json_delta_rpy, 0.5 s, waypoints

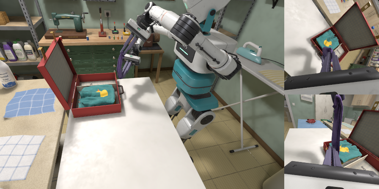R 486 -97 162, 51 79 -34, 84 -54 2, 4. L 487 -72 328, 57 0 -82, 72 -48 50, 7. Base. Camera 618 729 681, -24 -74 -63, -96 26 7

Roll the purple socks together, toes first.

{"right": {"position": {"x": 0.2, "y": 0.2, "z": 0.3}, "rotation": {"roll": 2.5, "pitch": 4.2, "yaw": -1.8}, "grip": 0.00}, "left": {"position": {"x": 0.2, "y": -0.6, "z": -1.3}, "rotation": {"roll": -0.2, "pitch": 0.3, "yaw": 0.0}}, "base": {"forward": -0.1, "left": 0.0, "turn_left": 0.0}}
